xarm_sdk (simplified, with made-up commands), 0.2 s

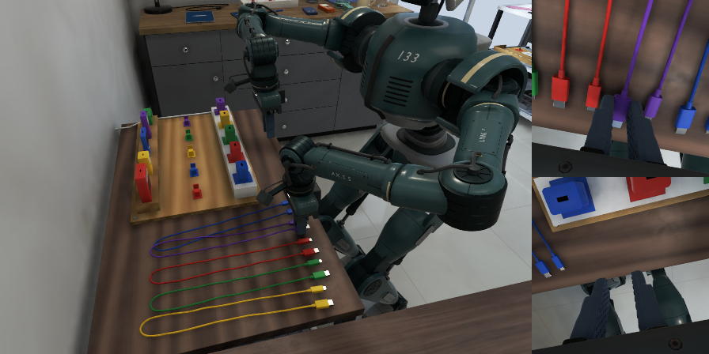R 399 -83 145, -8 2 -100, -18 -98 0, 24. L 427 150 16, -8 1 -100, -18 -98 1, 15. Base. Camera 738 636 614, -33 -71 -62, -91 42 0
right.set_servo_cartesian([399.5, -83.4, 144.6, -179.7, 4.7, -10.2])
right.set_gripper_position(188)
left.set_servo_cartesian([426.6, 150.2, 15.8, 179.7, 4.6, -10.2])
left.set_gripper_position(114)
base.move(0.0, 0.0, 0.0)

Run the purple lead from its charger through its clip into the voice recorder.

right.set_servo_cartesian([404.1, -60.8, 138.0, -179.7, 5.7, -10.2])
left.set_servo_cartesian([433.6, 170.6, 55.5, 179.7, 2.6, -10.1])
left.set_gripper_position(2)
base.move(-0.1, -0.2, 0.0)
